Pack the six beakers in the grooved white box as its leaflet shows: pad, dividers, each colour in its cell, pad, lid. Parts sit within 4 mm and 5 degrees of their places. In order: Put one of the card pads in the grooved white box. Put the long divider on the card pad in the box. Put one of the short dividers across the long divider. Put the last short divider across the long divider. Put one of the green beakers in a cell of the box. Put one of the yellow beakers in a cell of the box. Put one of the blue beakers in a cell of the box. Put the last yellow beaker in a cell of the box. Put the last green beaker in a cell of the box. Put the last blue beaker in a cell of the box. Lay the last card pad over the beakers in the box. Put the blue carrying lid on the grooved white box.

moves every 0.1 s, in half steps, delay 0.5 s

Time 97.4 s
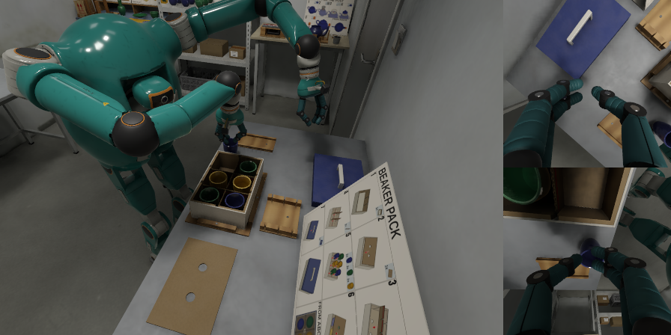C542 R487632441499595530401495514013t500484645i512514646m488514647e443581365 L556613441520595476410509458012t500515646i512486646m488486647e513540521

hold
hold
R503518499t500499500i500502500m500502500
R505536498
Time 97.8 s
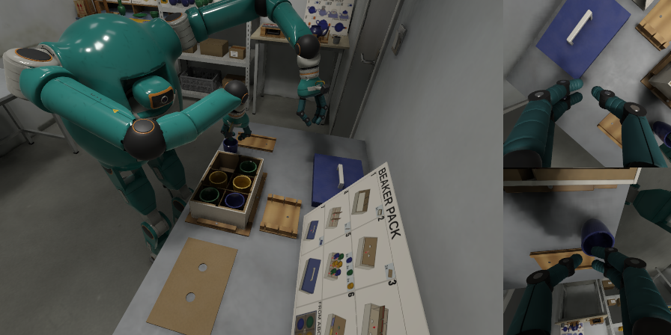C542 R490636447499592539403490520013t500484645i512514646m488514647e443585367 L556613441520595476409509458012t500515646i512486646m488486647e513540521

R503538499
R500530500
R500518500
hold
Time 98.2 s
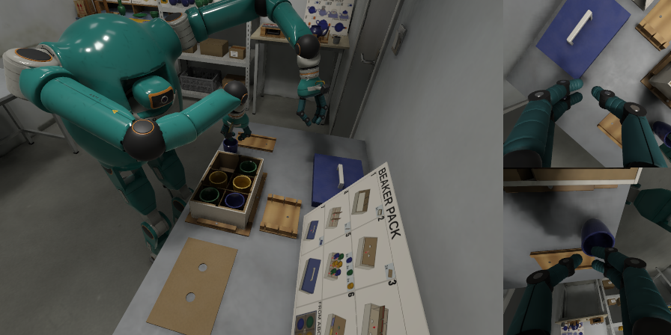C542 R490638447499592539403490520013t500484645i512514646m488514647e443585367 L556613441520595476409509458012t500515646i512486646m488486647e513540521

hold
hold
Rt500504500i500496500m500495500
hold
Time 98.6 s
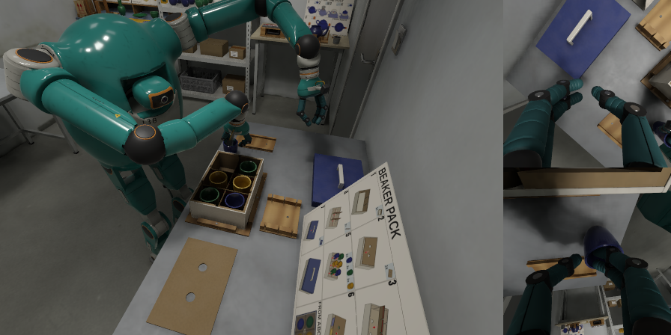C542 R491644447499592539403490520016t500483645i512516646m488516647e442589368 L556613441520595476409509458012t500515646i512486646m488486647e513540521

Rt500504500i500496500m500495500
Rt500504500i500496500m500495500
Rt500504500i500496500m500495500
Rt500502500i500496500m500499499
Rt500502499i500499500m500497499
Rt500507497i500496498m500494497
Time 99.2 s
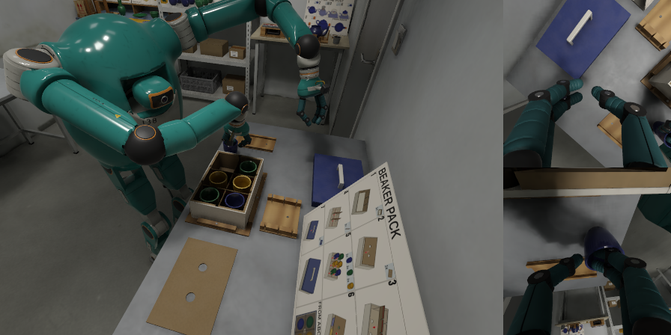C542 R491644447499592539403490520009t500487645i512513646m488512647e442589368 L556613441520595476409509458012t500515646i512486646m488486647e513540521

Rt500511495i500493496m500490496
Rt500511495i500492496
Rt500511495i500492497m500490496
hold
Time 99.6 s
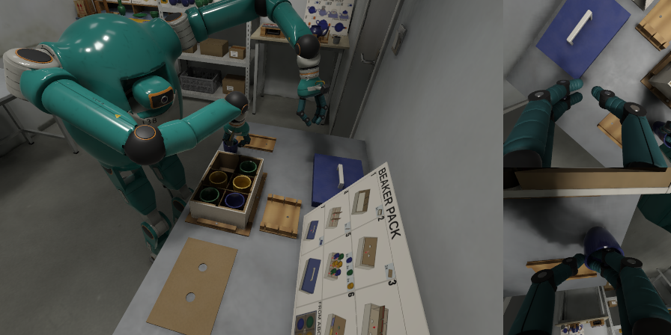C542 R491644447499592539403490520005t500488646i512510647m488510647e442589368 L556613441520595476409509458012t500515646i512486646m488486647e513540521

R500490500
R500472500
R497452492498508499500
R492436480497520501500
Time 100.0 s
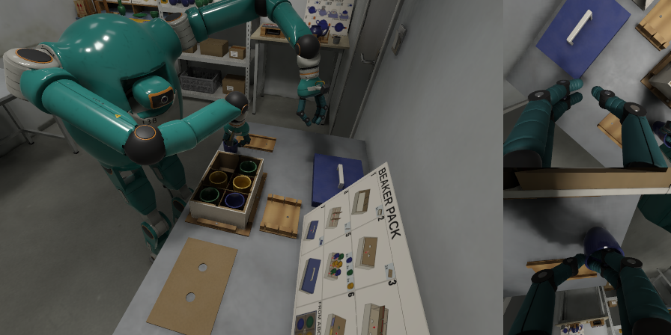C542 R491644447499592539403490520003t500490645i512510646m488509647e442589368 L556613441520595476409509458012t500515646i512486646m488486647e513540521

R486432466497528501500
R484434453497532501500
R482442443499534502500
R483446437500536500500
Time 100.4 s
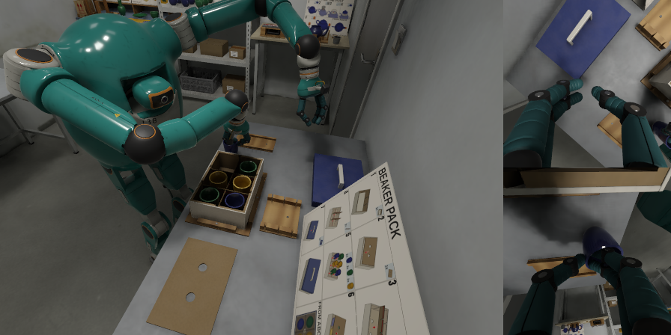C542 R491640446499592539403490521002t500490645i512510646m488509647e442586367 L556613441520595476409509458012t500515646i512486646m488486647e513540521

R486458432500536500500
R491470426500536500500
R496486421502534501500
R501500420503532499500
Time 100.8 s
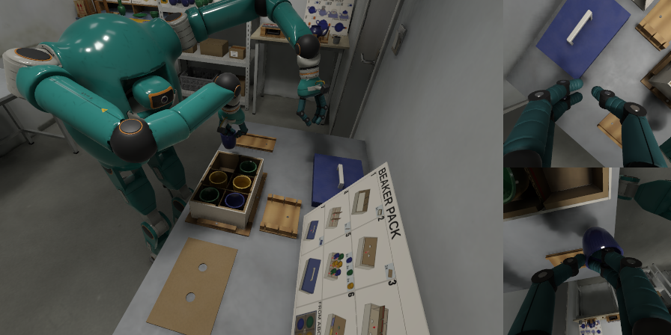C542 R487626438507593536409491542002t500490645i512510646m488509647e438578356 L556613441520595476409509458012t500515646i512486646m488486647e513540521

R503512434503528499500
R502518456502522501500
R502516479500514500500
hold
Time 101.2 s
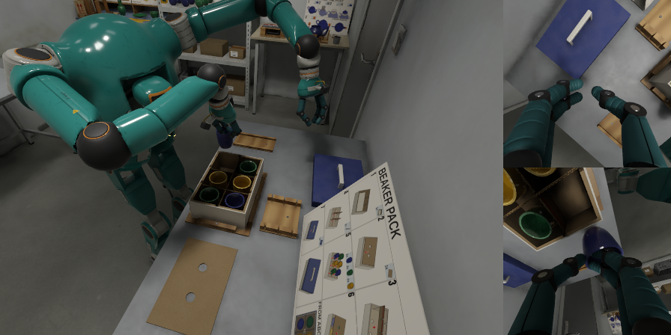C542 R485618423517593533424491565002t500490645i512510646m488509647e428574344 L556613441520595476409509458012t500515646i512486646m488486647e513540521

hold
R500500500
hold
hold
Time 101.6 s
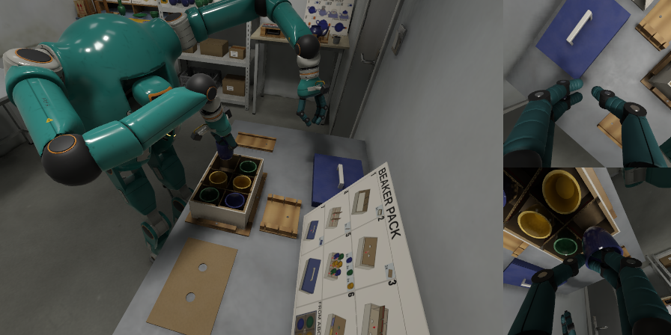C542 R485621410523592531438490578002t500490645i512510646m488509647e421576338 L556613441520595476409509458012t500515646i512486646m488486647e513540521

Ri500491496
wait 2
R499518502
R499538502502500501500
R499558502
R500566500
R500562500
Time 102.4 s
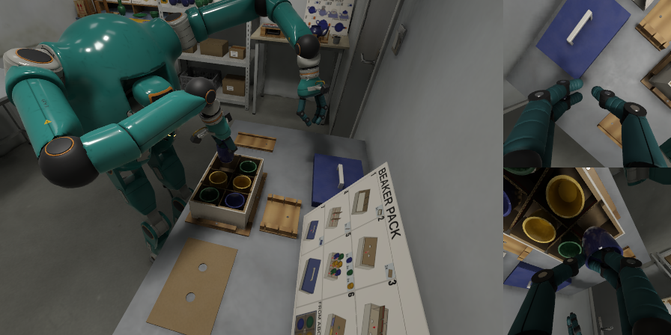C542 R486621410524592530439491579002t500490645i512510646m488509647e421576338 L556613441520595476409509458012t500515646i512486646m488486647e513540521

R500548500
R500534500
R498522499
R500510500
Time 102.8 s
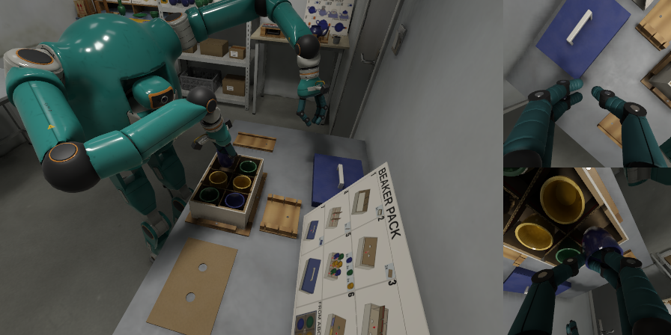C542 R485631410524592531439490578002t500490645i512510646m488509647e420583339 L556613441520595476409509458012t500515646i512486646m488486647e513540521

hold
hold
hold
Rt500505498i500496498m500495498
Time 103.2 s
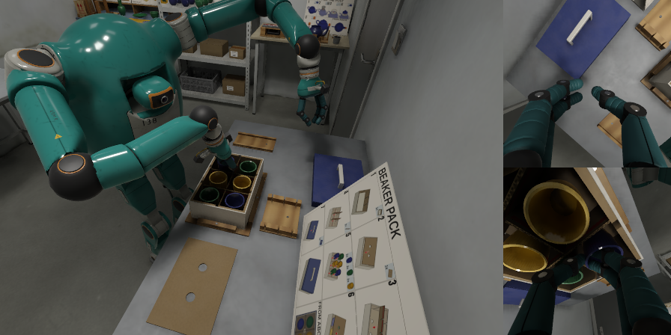C542 R486640410524592531439490578002t500490645i512510646m488509647e419588340 L556613441520595476409509458012t500515646i512486646m488486647e513540521

Rt500501500i500500501m500499500
Rt500499500i500502500m500502500
Rt500497500i500503500m500503500
Rm500503500
Rt500497500i500502500
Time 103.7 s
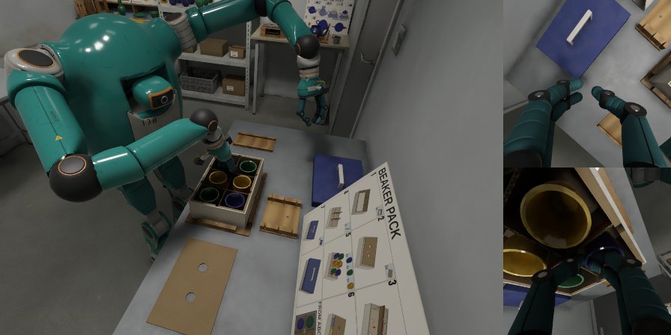C542 R486641410524592531439490578002t500490645i512510646m488509646e419588340 L556613441520595476409509458012t500515646i512486646m488486647e513540521

Ri500502500
Rt500497500m500501500
R500500500i500501500
Rt500497501
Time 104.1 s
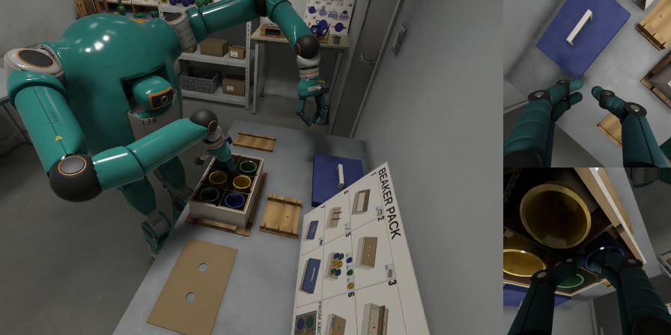C542 R485641410524592531439490578006t500488645i512512646m488511647e419588340 L556613441520595476409509458012t500515646i512486646m488486647e513540521

R500492500t500497501
R500476500t500497501
R501456498
R503440499t500500501m500501500
R500442500t500501500
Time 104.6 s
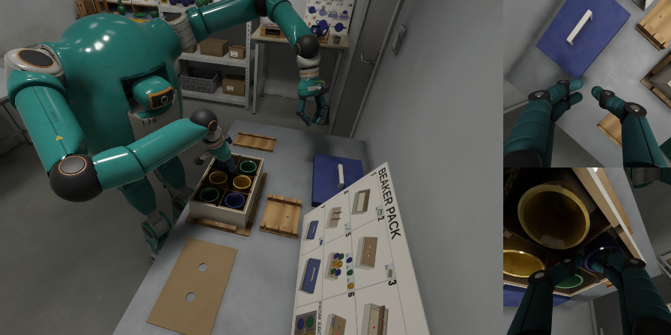C542 R485641410524592531439490578010t500487644i512514646m488513647e419588340 L556613441520595476409509458012t500515646i512486646m488486647e513540521

R500454500t500501500m500501500
R500474500e504478497
hold
R500498500
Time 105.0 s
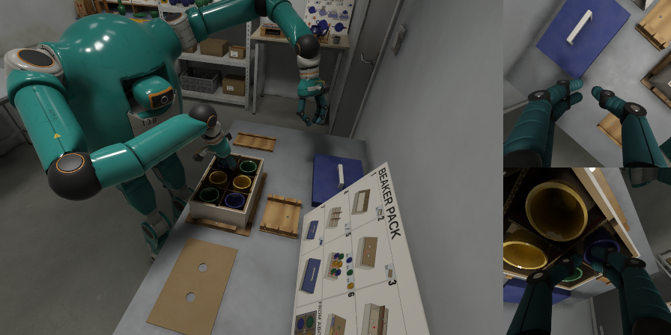C542 R485634410524592531439490579012t500484645i512514646m488513647e420583339 L556613441520595476409509458012t500515646i512486646m488486647e513540521

hold
hold
Rt500497501i500503501m500503501
Rt500483505i500517505m500518504
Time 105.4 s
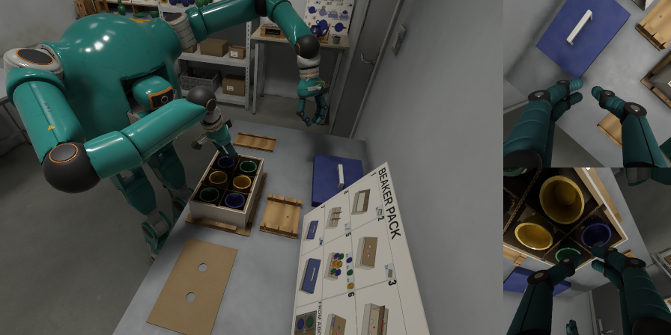C542 R485626410524592530439490578012t500485645i512514646m488514647e421579338 L556613441520595476409509458012t500515646i512486646m488486647e513540521

Rt500462506i500539505m500538505
Rt500453501i500546501m500550500
Rt500460495i500542495m500539496
Rt500475494m500525494
Rt500486495
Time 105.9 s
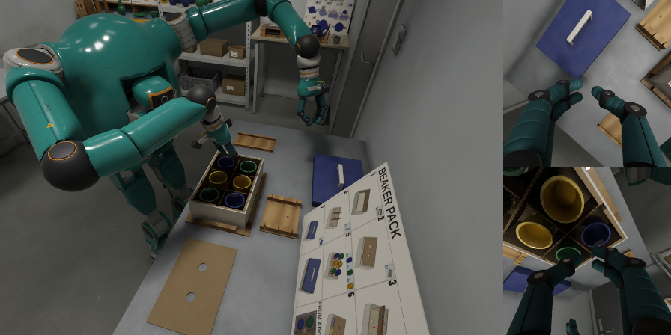C542 R485626410524592531439490578022t500480647i512519648m488519648e421579338 L556613441520595476409509458012t500515646i512486646m488486647e513540521

Rt500494498
hold
R498500490497494496500t500509500i500492500m500492500
R497500476492484494500t500513500i500488500m500488500
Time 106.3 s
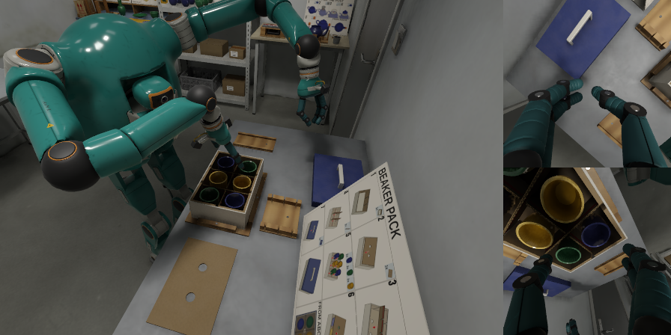C542 R485626410524592531439490578122t500430647i512569648m488568648e421579338 L556613441520595476409509458012t500515646i512486646m488486647e513540521

R495500461488476492500t500512500i500489500m500489500
R495500453486470488500t500509499i500490499m500489499
R494500450486466488500t500506500i500490500m500489500
R494500450485466490500t500506500i500489500m500489500
